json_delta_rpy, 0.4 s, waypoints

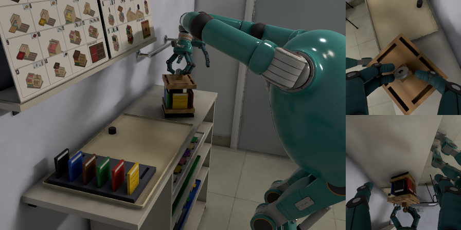R 620 -221 173, -14 55 -82, -97 -23 1, 126, tips 0 -75 146, 12 74 147, -12 74 147. L 564 26 180, -6 41 -91, 98 -13 -13, 37, tips 0 31 131, 12 -24 130, -12 -24 130. Base. Camera -141 1273 611, 46 -79 -40, -86 -51 3

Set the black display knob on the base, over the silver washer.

{"right": {"position": {"x": -0.2, "y": -0.1, "z": 0.6}, "rotation": {"roll": 0.0, "pitch": -0.1, "yaw": 0.0}}, "left": {"position": {"x": 0.1, "y": -5.3, "z": 34.5}, "rotation": {"roll": -0.3, "pitch": -0.1, "yaw": 0.0}, "grip": 0.25, "thumb": {"thumb_x": 0.0, "thumb_y": -6.0, "thumb_z": -1.0}, "index": {"index_x": 0.0, "index_y": -0.3, "index_z": 0.1}, "middle": {"middle_x": 0.0, "middle_y": 0.7, "middle_z": 0.0}}, "base": {"forward": 0.1, "left": -0.3, "turn_left": 0.0}}
